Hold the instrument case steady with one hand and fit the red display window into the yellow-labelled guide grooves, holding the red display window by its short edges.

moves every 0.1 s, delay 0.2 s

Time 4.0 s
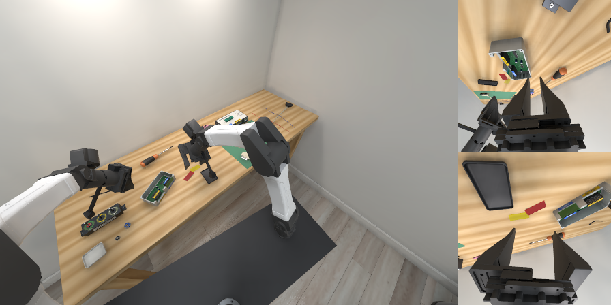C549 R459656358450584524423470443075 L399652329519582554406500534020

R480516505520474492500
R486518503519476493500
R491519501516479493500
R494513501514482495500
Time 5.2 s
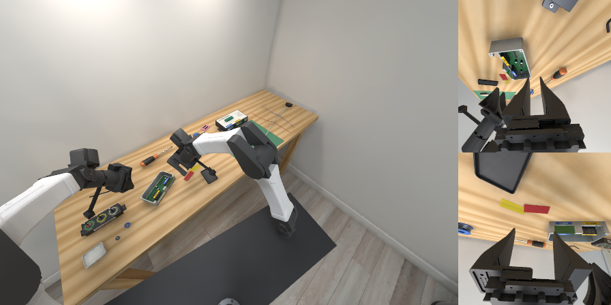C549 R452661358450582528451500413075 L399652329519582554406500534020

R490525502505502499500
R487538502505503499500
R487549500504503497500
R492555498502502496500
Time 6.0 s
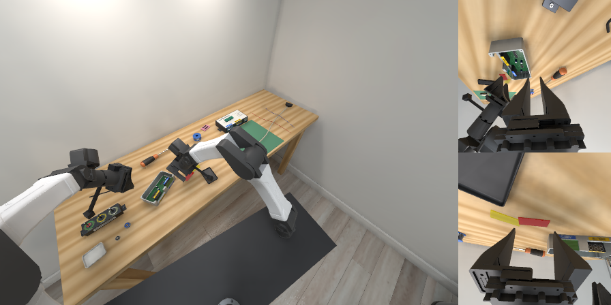C549 R449674357452582531450504413075 L399652329519582554406500534020

R509527494498501495500
R514533490496501493500
R520539487495501490480
R522541485494501489500
hold
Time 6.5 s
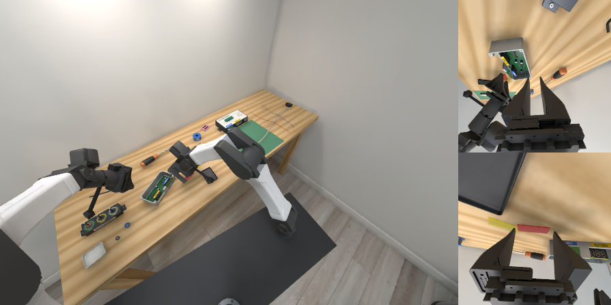C549 R449676357453582531450504413075 L399652329519582554406500534020

hold
R524540488
R524540488495501489495
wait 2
R517523490496494492500
R512507492498486495500
R509496491499478496500
R508486490499471497500
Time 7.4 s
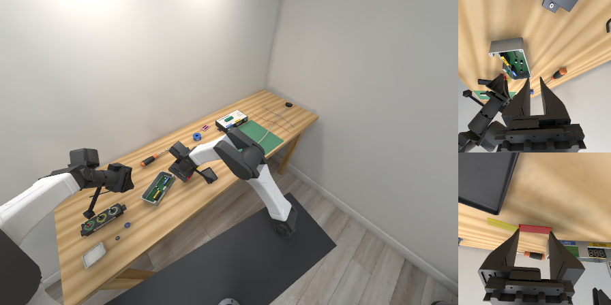C549 R448677357452582530450503413059 L399652329519582554406500534020

R511482486498466497500
R515480483498464498500
R515477482498463499500
R515476481499462501500
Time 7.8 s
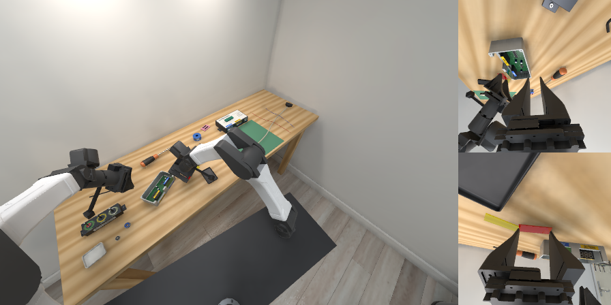C549 R449676356449583523465505406059 L399652329519582554406500534020

R516479479499461501500
R519485476498461500500
R521490474498461499500
R522494473498462499500
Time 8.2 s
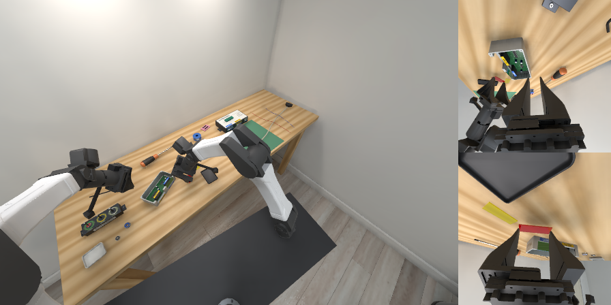C549 R451671353446584507493504400059 L399652329519582554406500534020

R522497474498462500500
R520500476498462500500
R518502478498462500500
R517504479498462501500
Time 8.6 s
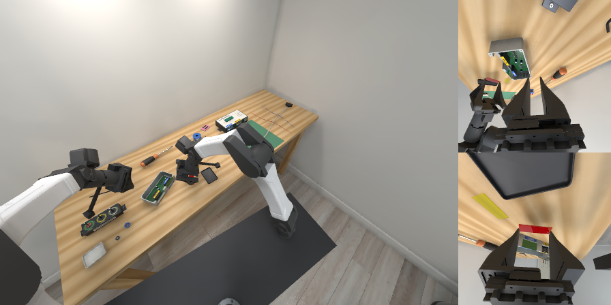C549 R456671348447584490523503403059 L399652329519582554406500534020

R516507481498462501500
R513510482498462501500
R510514486498463501500
R508519488498464500500
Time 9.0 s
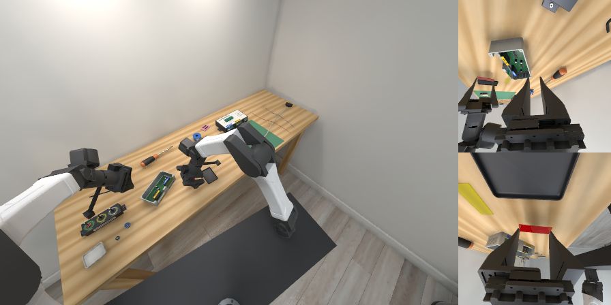C549 R460672342454585475551502414059 L399652329519582554406500534020

R506520491497470500500
R504518494497477499500
R503514496498484500500
R502510498498490500516
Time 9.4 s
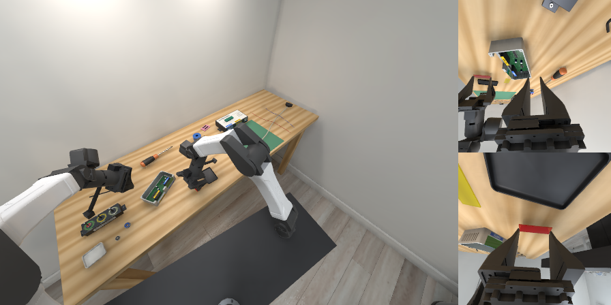C549 R462675340463585463573502432059 L399652329519582554406500534020

hold
hold
hold
R503506500499499498500
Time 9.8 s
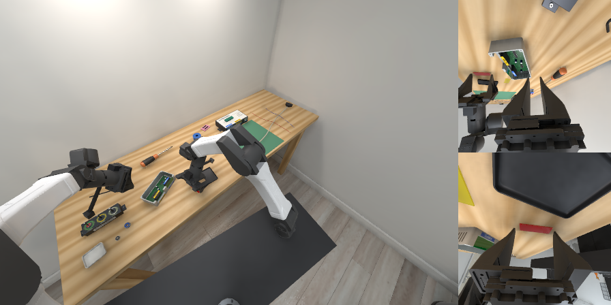C549 R462677339467585458581502442075 L399652329519582554406500534020

R504500502505500494500
R506492504512502489500
R507485505519503484500
R509479508525503480500
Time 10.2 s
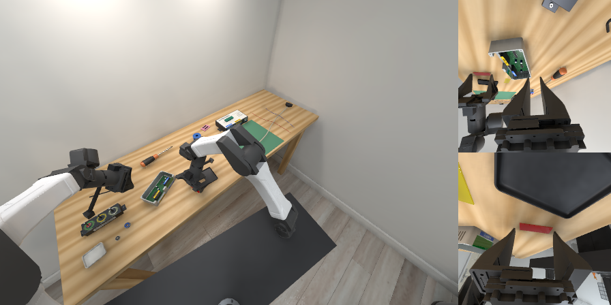C549 R462677339468585458582502443075 L399652329519582554406500534020

R510477508529503478500
R510475508530503477500
R508474510531503479500
R507474510532503479500
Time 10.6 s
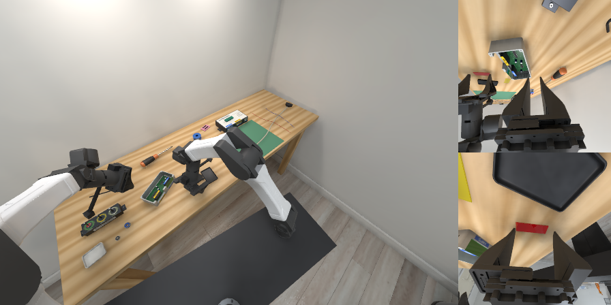C549 R463676338482594471582498443075 L399652329519582554406500534020

R507475510532503479500
R507476509532503479500
R506480509532502479500
R508486508532502478500
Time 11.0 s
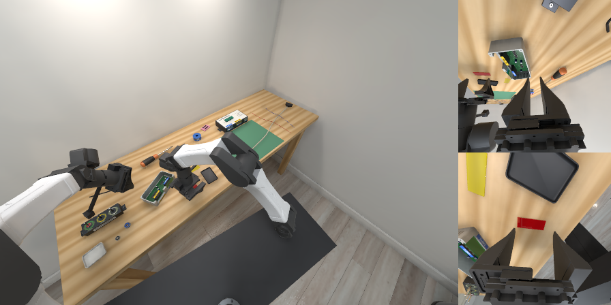C549 R464670338498600495582499443075 L399652329519582554406500534020

R509493506531502476500
R509497505531502476500
R502502503530501479500
R497508501528500482500
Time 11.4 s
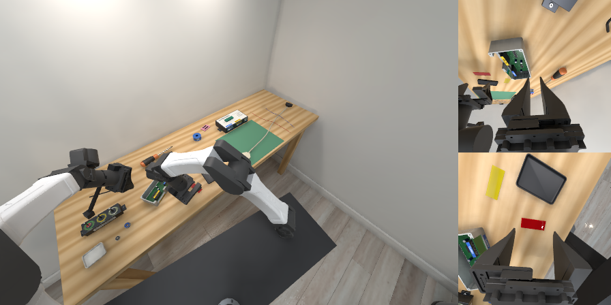C549 R463666339513597520582501443075 L399652329519582554406500534020

R499514500523500485500
R503519501516500488500
R507516502
hold
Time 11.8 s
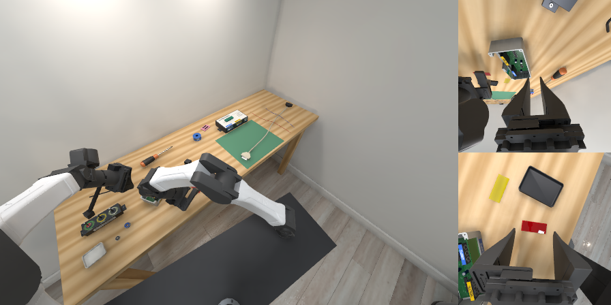C549 R461669338526588539583501444075 L399652329519582554406500534020

R504504503505500497500
hold
R503503502
R503504502503501498500
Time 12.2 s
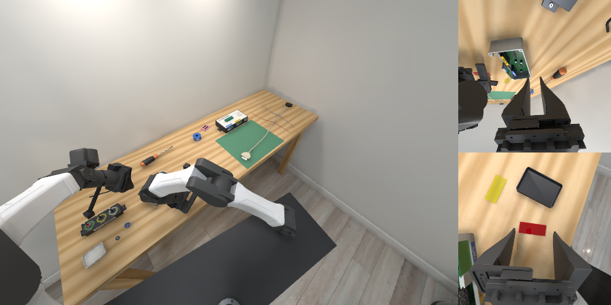C549 R463671338530585544582500443075 L399652329519582554406500534020

R501509506504504499500
R500515509505507499500
R501522510505507498500
R503527508
R507527505501505497500
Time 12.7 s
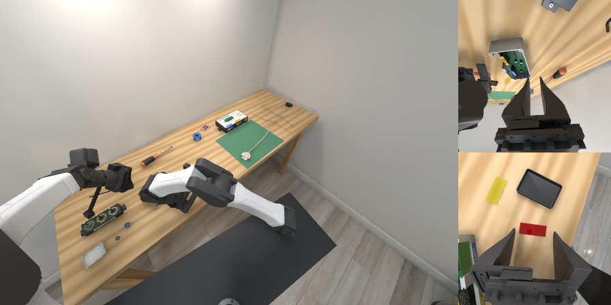C549 R463672339531584545582501442075 L399652329519582554406500534020

R507525502499504498500
R505526500497503500500
R504531498495503500500
R504532498495503500500
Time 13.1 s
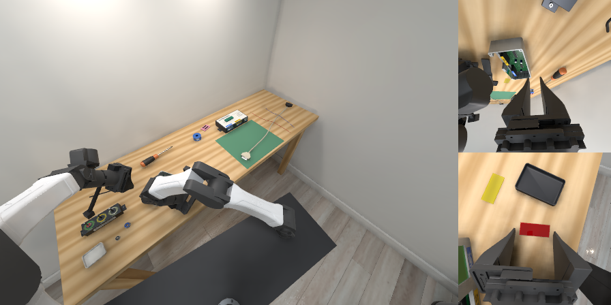C549 R462676339533583545580502439075 L399652329519582554406500534020

R505531498495503500480
R505531498
hold
hold
hold
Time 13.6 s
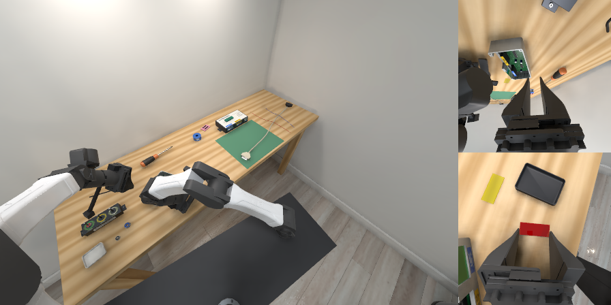C549 R462676339532583545579502439059 L399652329519582554406500534020

R506530498495503499495
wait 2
R499507498497505505500
R493486498499507510500
R489473497500511517500
R485462496501515525500
R479455495502517531500
R476451495502518535500
R474455494502518535500
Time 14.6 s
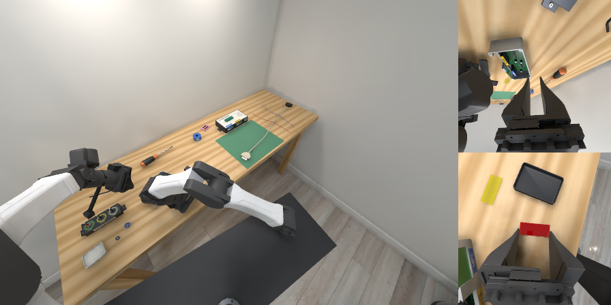C549 R462675339531585544576506436059 L399652329519582554406500534020

R474465491500518534500
R472473488498518533500
R470478485497517533500
R467478484496517534500
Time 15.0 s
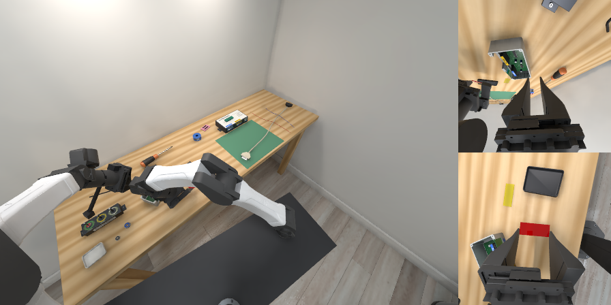C549 R455662338511589544563528427059 L399652329519582554406500534020

R464478484496517535500
R461477485495516536500
R459478484495516536500
R459480484494515536500
